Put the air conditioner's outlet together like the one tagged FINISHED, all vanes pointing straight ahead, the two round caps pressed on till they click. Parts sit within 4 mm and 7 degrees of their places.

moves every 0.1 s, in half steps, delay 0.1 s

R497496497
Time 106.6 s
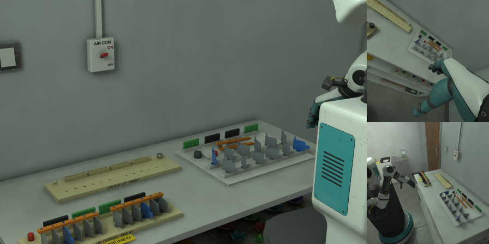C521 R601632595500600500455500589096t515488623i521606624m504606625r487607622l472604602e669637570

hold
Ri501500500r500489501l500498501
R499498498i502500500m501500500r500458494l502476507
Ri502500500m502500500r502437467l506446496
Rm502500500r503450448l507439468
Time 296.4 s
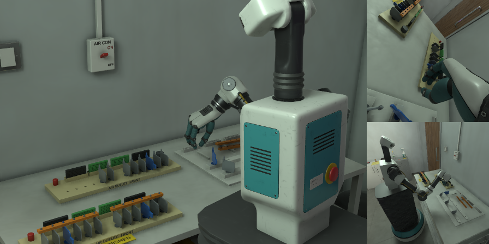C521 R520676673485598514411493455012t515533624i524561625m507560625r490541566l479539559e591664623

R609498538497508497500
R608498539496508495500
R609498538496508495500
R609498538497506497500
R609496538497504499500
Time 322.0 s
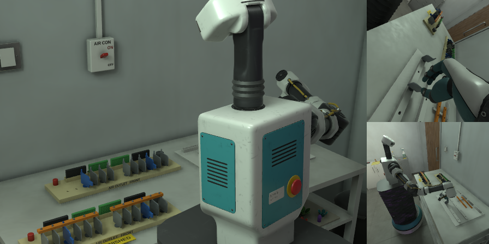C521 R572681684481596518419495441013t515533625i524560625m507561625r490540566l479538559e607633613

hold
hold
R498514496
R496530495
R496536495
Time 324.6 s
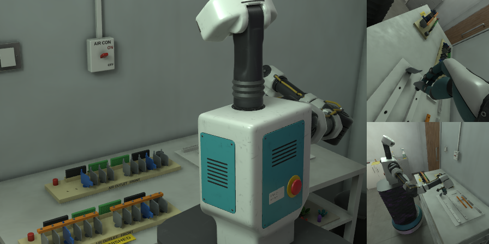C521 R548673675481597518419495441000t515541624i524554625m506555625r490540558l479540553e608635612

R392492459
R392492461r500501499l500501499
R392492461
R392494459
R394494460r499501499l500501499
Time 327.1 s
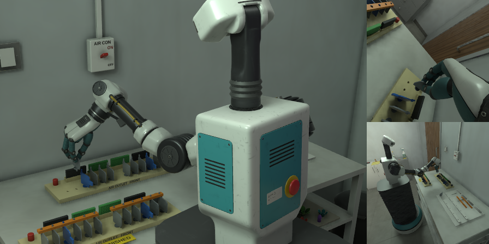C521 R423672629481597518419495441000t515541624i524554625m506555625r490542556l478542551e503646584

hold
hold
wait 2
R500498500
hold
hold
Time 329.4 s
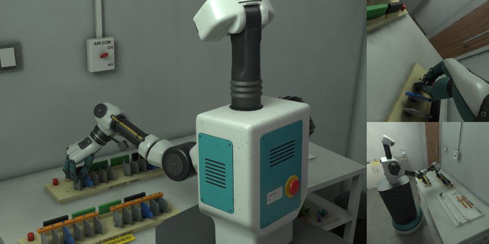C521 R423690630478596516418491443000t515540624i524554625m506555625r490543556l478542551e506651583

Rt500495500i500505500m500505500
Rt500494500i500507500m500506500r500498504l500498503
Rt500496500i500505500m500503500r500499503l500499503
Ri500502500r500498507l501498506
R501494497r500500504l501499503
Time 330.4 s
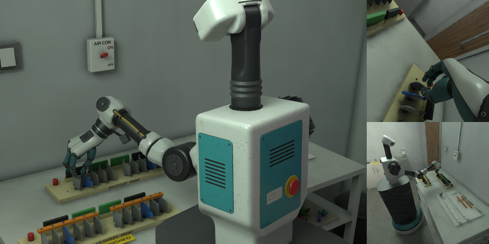C521 R427681631478596516419491443012t515533624i524561625m506561625r490541565l479539559e508653584

R598468524500492500500r500499501
R608484526499492498500l500500501
R609494528501492497500
R608498526501490497500
R608500526499488498500
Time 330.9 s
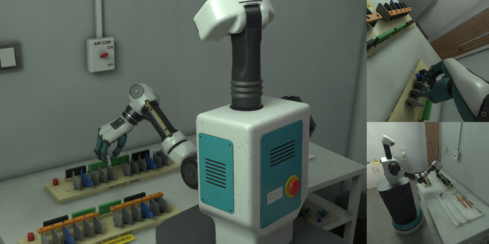C521 R452676639477596516422492438012t515533624i524561625m506561625r490540566l479539560e525663592

R611500527499488498500
R609500528500488500500
R609500528500488500500
R609500528499488498500
R609500528501488497500
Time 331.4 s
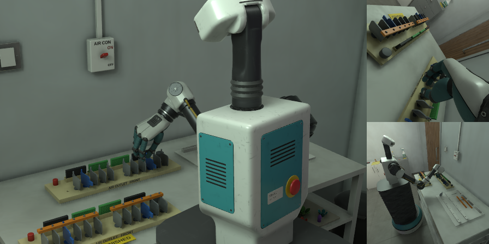C521 R481676646476596514429492430012t515533624i524561625m506561625r490540566l479539560e551666603

R606498527501488497500
R606498527500488500500
R609498528500488500500
R609500528500490500500
R606500527501490497500
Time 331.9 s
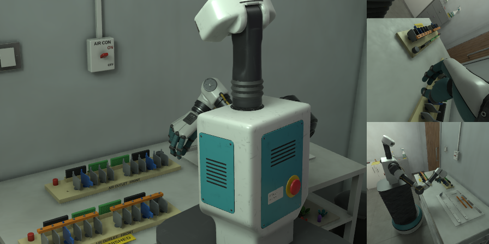C521 R506677653476596512436494423012t515533624i524561625m506561625r490540566l479539560e574660610

R609500528501490497500
R606500527500492500500
R600502523500492500500
R590504521
R571510516501496497500
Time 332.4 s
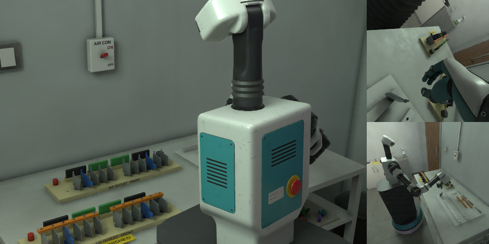C521 R536678662475596510443494418012t515533624i524561625m506561625r490540566l479539560e600645612

R551514512
R526510504500498500500
hold
hold
hold
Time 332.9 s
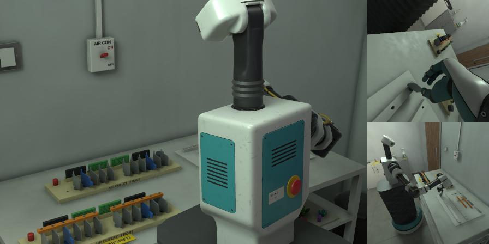C521 R545681664475596510445494417012t515533624i524561625m506561625r490540566l479539560e603643612

hold
R500514496
R500532496
R498536496
R499528498
R499514498
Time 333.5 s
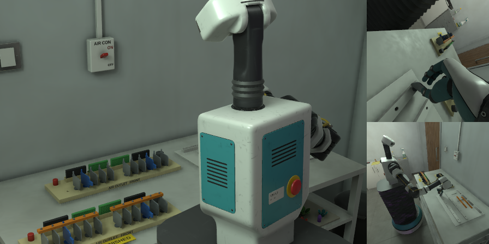C521 R545686664475596510445494417012t515533624i524561625m506561625r490540566l479539560e601645611

R501504497
R500496496
hold
Rt500505500i500495500m500495500
hold
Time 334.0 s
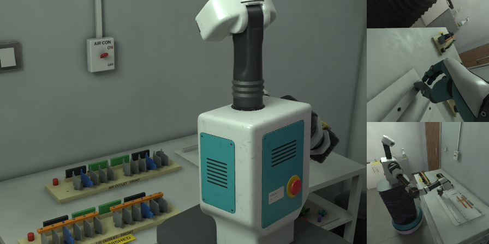C521 R545688664475596510445494417012t515533624i524561625m506561625r490540566l479539560e601646610

Rt500505500i500494500m500495500
Rt500505500i500494500m500495500
Rt500505500i500494500m500495500
Rt501503499i499498499m500499499
Rt501509496i498496497m500497497r500500498l500501498
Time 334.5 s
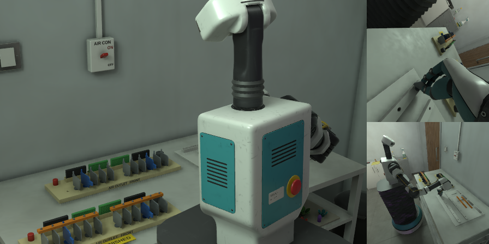C521 R545688664475596510445494417000t515538625i525553626m506554626r490540566l479539560e601646611

Rt502515494i498495497m499495496r500500497l501500497
Rt502516494i498493497m499493497r500500497l501500497
R501488497r500500497l501501497
R501480497t502514495m500493497r500500497l501500497
R499472498r500500497l500500498
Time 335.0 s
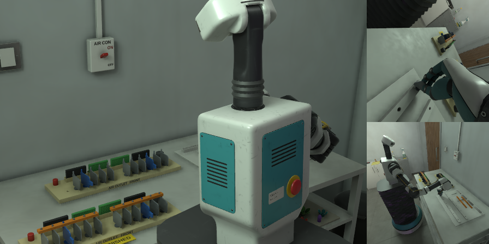C521 R545687664475596510445494417000t515540624i524553625m506554625r490540562l479540556e601646611

R496468495r500500497l500500498
R477470488500504500500
R454476481500510500500r500501497l500501498
R428482476500518500500
R410484470500524500500
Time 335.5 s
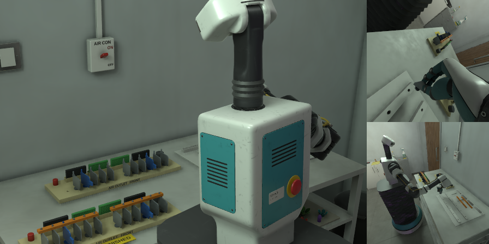C521 R539681662476596511441495420000t515540624i524553625m506554625r490540558l479540553e601646611

R400484468500528500500r500501499l500501499
R395486466500530500500
R392486465501530502500
R392486465501526502500r499501499l500501499
R395486466502516499500
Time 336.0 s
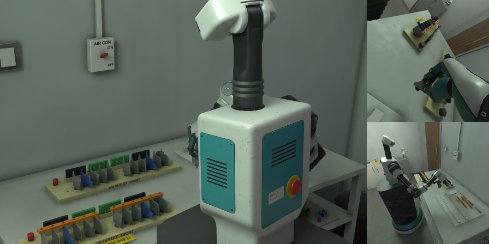C521 R512678654480596517422495437000t515540624i524553625m506554625r490541557l478541551e585660607

R395486466
R395484466
R395486466
R396486468501500502500
R396486468
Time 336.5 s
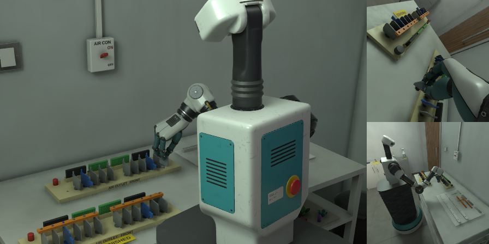C521 R487676647481597518420495441000t515540624i524553625m506554625r490542556l478542551e557668602

R395484466
R397486465
R397486465
R395486466
R396484468
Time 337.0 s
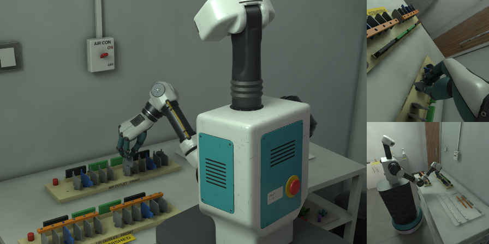C521 R457673638481597518420495441000t515540624i524553625m506554625r490542556l478542551e522663589

R395486466
R395486466
R397488465
R403488469
R411494472
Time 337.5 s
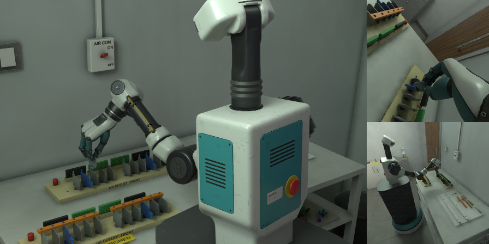C521 R430671630481597518420495441000t515540624i524553625m506554625r490542556l478542551e505650582

R431502478
R453508484
R475506489
R491500495
hold
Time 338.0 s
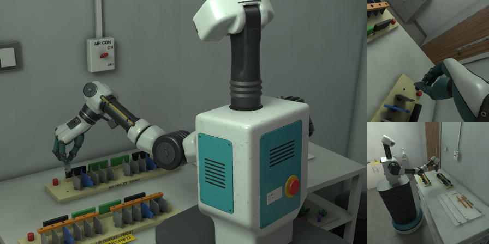C521 R416672625481596518420495441000t515540624i524553625m506554625r490542556l478542551e500642581

hold
R502518499502504504500
R502542499501508506500
R501560497
R499560498
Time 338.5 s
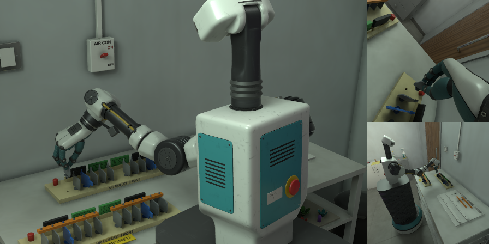C521 R417679626479596519418493444000t515540624i524553625m506554625r490542556l478542551e501647579

R499552498
R501538497
R501524497
R501516497
R501506497
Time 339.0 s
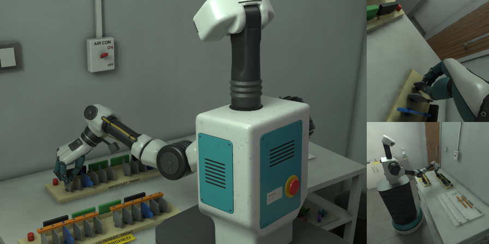C521 R416689626479596519418493444000t515540624i524553625m506554625r490542556l478542551e503649579

hold
R501498497
hold
Rt501510496i499495498m499494497r500501500
Rt500504499i500498499m500498499
Rt500499500i500501500m500501500r500499500
Rt500497500i500503500m500503500r500499500
Rt500495500i500505500m500505500
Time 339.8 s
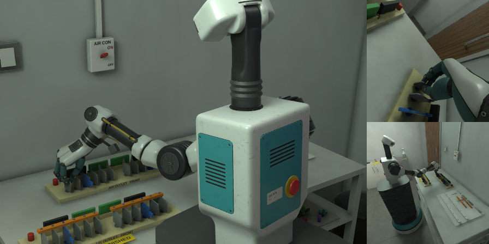C521 R416690626478596519418493444000t514539624i524554625m506555625r490542556l478542551e503649579

Rt501494500i500506500m500506500r500499504l500498504
Rt501496500i500504500m500503500l500499503
Rm500501500r500499507l501498506
R501492497l501500503
R501480497r500499503l500500503
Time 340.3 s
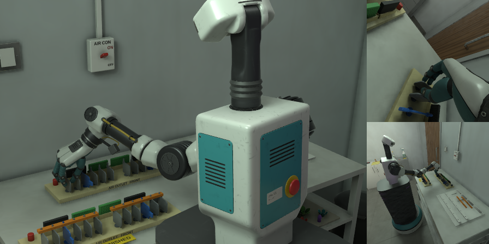C521 R417690626478596519418493444012t515533624i524560625m506560625r490540561l478540555e503649579

R504464500r500500502l500500502
R512450508497494497500r500500502
R525448517492486493500
R540462530491482489500r500500501l501500501
R549486535488480488500
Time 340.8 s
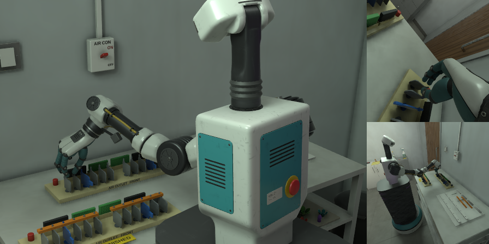C521 R420681628481597514421493439012t515533624i524560625m506560625r490540565l478540558e503643586

R544504530489484490500l500499501
R534508522492488493500l500499501
R519506509
hold
R502496495
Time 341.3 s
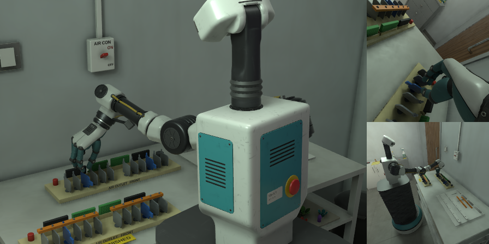C521 R429682635486599506428494431012t515533624i524560625m506560625r490540566l478539560e505636593

hold
hold
R500514496
R498530496500498500500
R500536496
